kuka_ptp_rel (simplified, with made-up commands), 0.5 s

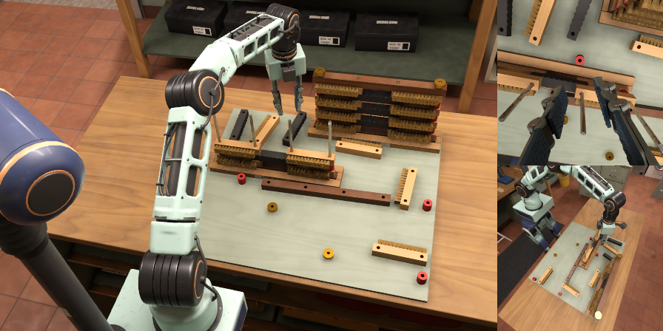R joints -8 54 -31 56 25 77 -45, 671 -67 1060, -1 0 -100, 45 -89 0, 38. Torso joints 429. Base. Camera -403 -382 2131, 60 26 -76, 27 -96 -11

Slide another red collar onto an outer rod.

PTP_REL {A1 -1.23, A2 8.94, A3 -0.71, A4 3.64, A5 5.66, A6 -10.70, A7 23.21}
